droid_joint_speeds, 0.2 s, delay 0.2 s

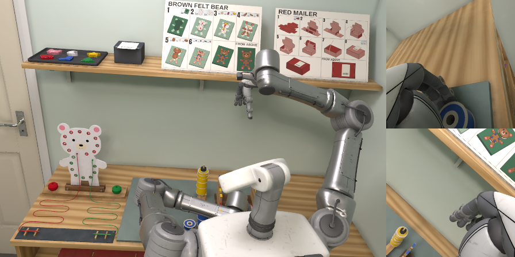R joints 123 59 -62 108 99 -102 78, 533 -91 582, 0 0 -100, 100 0 0, 104, tips 9 -10 133, 25 112 135, 6 113 135, -11 113 131. L joints 73 21 -89 117 39 -56 54, 440 -186 32, 0 0 -100, -35 94 0, 48, tips 13 -17 134, 26 -81 135, 6 -81 135, -11 -44 65. Torso joints 652. Base. Camera -527 322 1058, 87 -19 -46, -18 -98 7

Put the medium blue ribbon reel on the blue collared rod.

[0.00, 0.00, 0.00, 0.00, 0.00, 0.00, 0.00, 0.00, 0.000, 0.000, 0.000, 0.000, 0.000, 0.000, 0.000, 0.000, 0.000, 0.000, 0.000, 0.000, 0.11, 0.04, 0.08, 0.09, 0.13, -0.06, 0.02, 0.68, 0.000, 0.000, 0.000, 0.000, 0.000, 0.000, 0.000, 0.000, 0.000, 0.000, -0.001, -0.005, 0.001, 0.000, 0.000, 0.00]
